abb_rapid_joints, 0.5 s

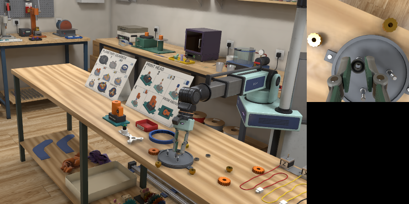R joints -53 93 119 114 6 -74 164, 490 625 70, 11 31 -94, 93 -36 -1, 21. Torso joints 613. Base. Camera 504 1917 707, 8 -94 -32, -99 -10 5
MoveAbsJ [-53.3,92.7,119.3,114.1,5.7,-74.4,163.8], vmax, fine, tool0;
g_MoveTo 20.6;
Set_torso [612.7];
Set_base [0.0,0.0,0.0];

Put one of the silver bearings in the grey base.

MoveAbsJ [-53.3,92.1,119.4,114.2,5.4,-73.6,164.3], vmax, fine, tool0;
g_MoveTo 0.0;
